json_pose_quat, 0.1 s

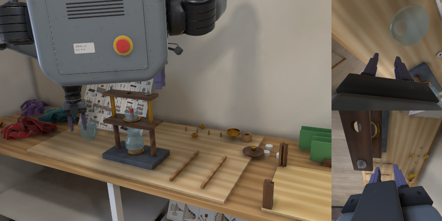R 331 -119 313, -1 0 -100, 97 -25 -1, 38. L 435 263 113, 0 0 -100, 18 -98 0, 46. Base. Camera -848 -170 611, 94 3 -33, 1 -100 -7
{"right": {"position": [0.331, -0.119, 0.313], "rotation": [0.004, -0.791, -0.612, 0.004], "gripper": 0.038}, "left": {"position": [0.435, 0.263, 0.113], "rotation": [0.000, 0.996, 0.088, 0.000], "gripper": 0.046}, "base": [0.000, 0.000, 0.000]}

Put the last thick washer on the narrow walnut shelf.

{"right": {"position": [0.370, -0.148, 0.282], "rotation": [0.001, -0.846, -0.533, 0.002], "gripper": 0.047}, "left": {"position": [0.449, 0.208, 0.101], "rotation": [0.000, 0.998, 0.071, 0.000]}}
